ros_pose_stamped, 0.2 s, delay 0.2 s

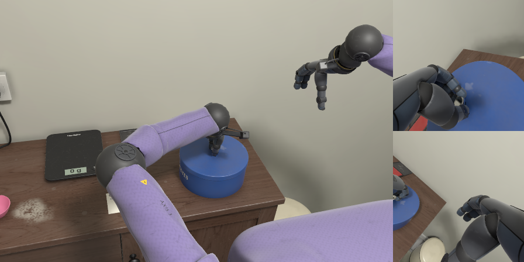R 562 -121 318, 0 0 -100, 100 0 0, 83, tips 17 -11 104, 26 92 107, 7 92 107. L 651 80 103, 1 -1 -100, -95 30 -1, 11, tips 17 -28 104, 26 -54 106, 7 -54 106. Camera -134 405 784, 76 -26 -59, -27 -96 6
right_pose: {position: {x: 0.5617, y: -0.1214, z: 0.3178}, orientation: {x: -0.707, y: -0.707, z: 0.001, w: 0.000}}
right_gripper: {position: 0.0826}
right_thumb: {thumb_x: 0.0167, thumb_y: -0.0108, thumb_z: 0.1042}
right_index: {index_x: 0.0263, index_y: 0.0917, index_z: 0.1066}
right_middle: {middle_x: 0.0072, middle_y: 0.0917, middle_z: 0.1066}
left_pose: {position: {x: 0.6512, y: 0.0804, z: 0.1035}, orientation: {x: -0.593, y: 0.805, z: -0.005, w: 0.003}}
left_gripper: {position: 0.0107}
left_thumb: {thumb_x: 0.0173, thumb_y: -0.0280, thumb_z: 0.1044}
left_index: {index_x: 0.0263, index_y: -0.0543, index_z: 0.1056}
left_middle: {middle_x: 0.0072, middle_y: -0.0543, middle_z: 0.1056}

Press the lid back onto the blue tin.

right_pose: {position: {x: 0.5627, y: -0.1216, z: 0.3177}, orientation: {x: -0.707, y: -0.707, z: 0.001, w: 0.000}}
left_pose: {position: {x: 0.6518, y: 0.0808, z: 0.0998}, orientation: {x: -0.593, y: 0.805, z: -0.003, w: 0.004}}
left_gripper: {position: 0.0132}
left_thumb: {thumb_x: 0.0173, thumb_y: -0.0258, thumb_z: 0.1044}
left_index: {index_x: 0.0263, index_y: -0.0567, index_z: 0.1057}
left_middle: {middle_x: 0.0072, middle_y: -0.0567, middle_z: 0.1057}
